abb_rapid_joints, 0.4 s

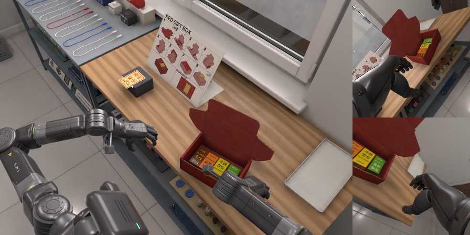R joints 123 40 -110 122 70 -90 90, 458 -182 174, -5 -20 -98, 97 -22 0, 65, tips 15 7 125, 21 87 126, 4 87 125, -12 88 121, -27 89 109. L joints 74 79 -58 129 84 -55 12, 424 236 173, 14 -9 -99, -77 62 -17, 65, tips 15 -7 124, 21 -86 126, 4 -86 125, -13 -87 122, -28 -90 109. Torso joints 231. Base. Camera -8 -229 1115, 51 37 -78, 58 -82 -1
T_ROB_R: MoveAbsJ [123.4,39.9,-109.7,122.0,70.4,-90.1,89.6], vmax, fine, tool0;
T_ROB_R: g_MoveTo 64.7;
T_ROB_R: Set_thumb [14.8,7.2,124.7];
T_ROB_R: Set_index [21.0,86.8,125.7];
T_ROB_R: Set_middle [4.1,87.1,125.5];
T_ROB_R: Set_ring [-12.3,87.8,121.5];
T_ROB_R: Set_little [-27.2,89.2,109.1];
T_ROB_L: MoveAbsJ [74.1,78.9,-57.5,128.9,84.0,-55.4,12.3], vmax, fine, tool0;
T_ROB_L: g_MoveTo 64.8;
T_ROB_L: Set_thumb [15.1,-6.7,124.4];
T_ROB_L: Set_index [21.1,-86.4,125.8];
T_ROB_L: Set_middle [4.1,-86.5,125.4];
T_ROB_L: Set_ring [-12.6,-86.9,121.7];
T_ROB_L: Set_little [-27.9,-89.5,109.0];
Set_torso [230.9];
Set_base [0.0,0.0,0.0];

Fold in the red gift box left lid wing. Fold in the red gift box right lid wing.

T_ROB_R: MoveAbsJ [124.1,47.2,-108.0,118.9,69.8,-78.8,63.8], vmax, fine, tool0;
T_ROB_R: g_MoveTo 65.2;
T_ROB_R: Set_thumb [14.9,6.9,124.8];
T_ROB_R: Set_index [21.0,87.3,125.7];
T_ROB_R: Set_middle [4.1,87.5,125.5];
T_ROB_R: Set_ring [-12.3,87.6,121.5];
T_ROB_R: Set_little [-27.2,89.0,109.1];
T_ROB_L: MoveAbsJ [83.0,60.5,-56.3,107.5,88.1,-70.0,-13.2], vmax, fine, tool0;
T_ROB_L: Set_thumb [15.0,-7.0,124.3];
T_ROB_L: Set_index [21.1,-86.1,125.8];
T_ROB_L: Set_middle [4.1,-86.3,125.4];
T_ROB_L: Set_ring [-12.5,-86.7,121.7];
T_ROB_L: Set_little [-27.8,-89.7,109.0];
Set_base [0.0,0.3,-0.1];
